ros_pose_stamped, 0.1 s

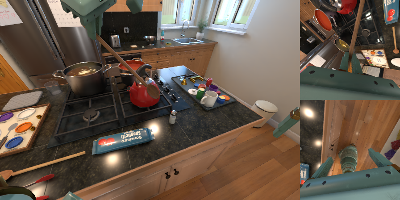R 411 -296 239, 0 0 -100, -35 -94 0, 110. L 415 300 457, 37 56 -74, -92 14 -36, 11. Base. Head 21 39. Camera 134 30 505, 73 27 -63, 35 -94 0
right_pose: {position: {x: 0.4113, y: -0.2961, z: 0.2393}, orientation: {x: 0.984, y: -0.176, z: -0.001, w: 0.001}}
right_gripper: {position: 0.1100}
left_pose: {position: {x: 0.4148, y: 0.2999, z: 0.4572}, orientation: {x: -0.651, y: 0.669, z: 0.076, w: 0.352}}
left_gripper: {position: 0.0109}
base: {forward: 0.0000, left: 0.0000, turn_left: 0.000}
head: {pan: 0.360, tilt: 0.681}

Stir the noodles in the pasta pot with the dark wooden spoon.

right_pose: {position: {x: 0.4118, y: -0.2960, z: 0.2390}, orientation: {x: 0.984, y: -0.176, z: -0.001, w: 0.001}}
left_pose: {position: {x: 0.4184, y: 0.3462, z: 0.4916}, orientation: {x: -0.593, y: 0.685, z: 0.105, w: 0.409}}
left_gripper: {position: 0.0000}
base: {forward: 0.0001, left: 0.0000, turn_left: 0.000}
